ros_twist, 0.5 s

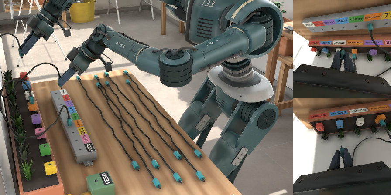R 693 -174 224, 68 5 -73, -11 99 -4, 14. L 596 -32 152, 65 -24 -72, 38 93 3, 14. Base. Camera 767 1131 688, -33 -82 -46, -93 37 0

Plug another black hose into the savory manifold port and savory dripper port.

right_twist: {linear: {x: 0.001, y: 0.005, z: -0.121}, angular: {x: 0.06, y: -0.06, z: -0.05}}
right_gripper: {position: 0.000}
left_twist: {linear: {x: 0.000, y: -0.017, z: -0.125}, angular: {x: -0.04, y: -0.03, z: 0.02}}
left_gripper: {position: 0.000}
cmd_vel: {linear: {x: 0.000, y: 0.000}, angular: {z: 0.000}}
